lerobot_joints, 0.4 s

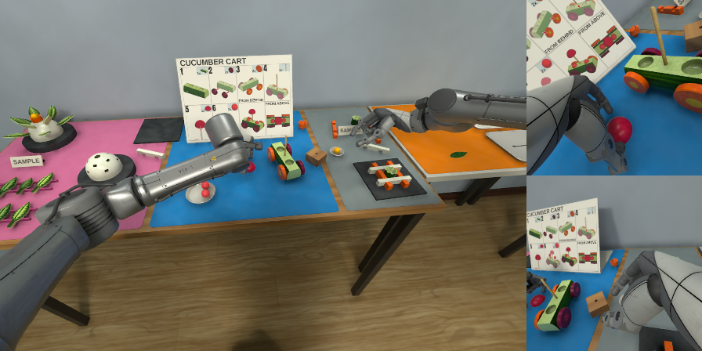R joints 71 83 -82 98 128 -21 20, 693 -345 137, 0 71 -71, 100 -1 0, 17, tips 15 28 134, 17 74 135, 7 47 81, -11 44 71. L joints 59 25 -60 88 34 -69 58, 734 -15 20, 0 -7 -100, -97 25 -2, 33, tips 14 -17 124, 16 -85 125, 6 -47 80, -11 -43 72. Torso joints 677. Base. Camera 138 -10 556, 71 -6 -71, -9 -100 0
{"right_j1.pos": 70.7, "right_j2.pos": 82.6, "right_j3.pos": -81.8, "right_j4.pos": 97.9, "right_j5.pos": 128.3, "right_j6.pos": -21.0, "right_j7.pos": 20.2, "right_grip.pos": 16, "right_thumb_x.pos": 14.7, "right_thumb_y.pos": 27.5, "right_thumb_z.pos": 134.4, "right_index_x.pos": 16.7, "right_index_y.pos": 74.0, "right_index_z.pos": 135.4, "right_middle_x.pos": 7.1, "right_middle_y.pos": 47.1, "right_middle_z.pos": 80.6, "right_ring_x.pos": -10.7, "right_ring_y.pos": 43.6, "right_ring_z.pos": 70.8, "left_j1.pos": 58.6, "left_j2.pos": 24.9, "left_j3.pos": -60.5, "left_j4.pos": 87.8, "left_j5.pos": 33.5, "left_j6.pos": -68.5, "left_j7.pos": 58.3, "left_grip.pos": 31, "left_thumb_x.pos": 14.0, "left_thumb_y.pos": -16.9, "left_thumb_z.pos": 124.2, "left_index_x.pos": 16.4, "left_index_y.pos": -84.6, "left_index_z.pos": 125.3, "left_middle_x.pos": 6.3, "left_middle_y.pos": -46.7, "left_middle_z.pos": 80.5, "left_ring_x.pos": -11.0, "left_ring_y.pos": -43.3, "left_ring_z.pos": 71.5, "t1.pos": 676.9, "forward.pos": 0.0, "left.pos": 0.0, "turn_left.pos": 0.0}

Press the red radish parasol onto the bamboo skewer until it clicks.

{"right_j1.pos": 70.7, "right_j2.pos": 82.6, "right_j3.pos": -81.8, "right_j4.pos": 97.8, "right_j5.pos": 128.3, "right_j6.pos": -21.0, "right_j7.pos": 20.1, "right_grip.pos": 16, "right_thumb_x.pos": 15.2, "right_thumb_y.pos": 27.4, "right_thumb_z.pos": 134.4, "right_index_x.pos": 16.7, "right_index_y.pos": 74.2, "right_index_z.pos": 135.3, "right_middle_x.pos": 7.1, "right_middle_y.pos": 47.1, "right_middle_z.pos": 80.6, "right_ring_x.pos": -10.7, "right_ring_y.pos": 43.5, "right_ring_z.pos": 70.9, "left_j1.pos": 57.4, "left_j2.pos": 24.3, "left_j3.pos": -61.0, "left_j4.pos": 86.4, "left_j5.pos": 32.3, "left_j6.pos": -66.9, "left_j7.pos": 58.2, "left_grip.pos": 32, "left_thumb_x.pos": 13.4, "left_thumb_y.pos": -16.9, "left_thumb_z.pos": 124.2, "left_index_x.pos": 16.0, "left_index_y.pos": -84.4, "left_index_z.pos": 125.6, "left_middle_x.pos": 6.3, "left_middle_y.pos": -46.7, "left_middle_z.pos": 80.6, "left_ring_x.pos": -11.0, "left_ring_y.pos": -43.3, "left_ring_z.pos": 71.6, "t1.pos": 676.9, "forward.pos": 0.0, "left.pos": -0.1, "turn_left.pos": 0.0}
